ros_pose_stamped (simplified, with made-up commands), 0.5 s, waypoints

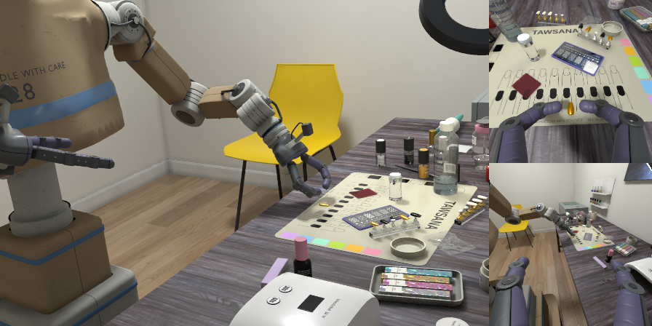R 315 -110 260, 25 91 -34, 96 -28 -4, 126, tips 0 -74 146, 0 74 147. L 479 380 34, 69 -1 -72, -1 -100 0, 24, tips 0 20 130, 0 -20 131. Camera 1012 -661 496, -55 77 -31, 83 55 -9
right_pose: {position: {x: 0.3154, y: -0.1105, z: 0.2601}, orientation: {x: -0.663, y: -0.479, z: -0.450, w: 0.358}}
right_gripper: {position: 0.1261}
right_thumb: {thumb_x: 0.0000, thumb_y: -0.0744, thumb_z: 0.1461}
right_index: {index_x: 0.0000, index_y: 0.0736, index_z: 0.1467}
left_pose: {position: {x: 0.4795, y: 0.3796, z: 0.0338}, orientation: {x: 0.928, y: -0.002, z: 0.374, w: 0.003}}
left_gripper: {position: 0.0237}
left_thumb: {thumb_x: 0.0000, thumb_y: 0.0204, thumb_z: 0.1303}
left_index: {index_x: 0.0000, index_y: -0.0198, index_z: 0.1305}

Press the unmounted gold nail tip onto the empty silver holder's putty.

right_pose: {position: {x: 0.3155, y: -0.1103, z: 0.2601}, orientation: {x: -0.663, y: -0.479, z: -0.450, w: 0.358}}
left_pose: {position: {x: 0.4785, y: 0.3818, z: 0.0043}, orientation: {x: 0.928, y: -0.001, z: 0.373, w: -0.002}}
left_gripper: {position: 0.0239}
left_thumb: {thumb_x: 0.0000, thumb_y: 0.0204, thumb_z: 0.1304}
left_index: {index_x: 0.0000, index_y: -0.0202, index_z: 0.1306}
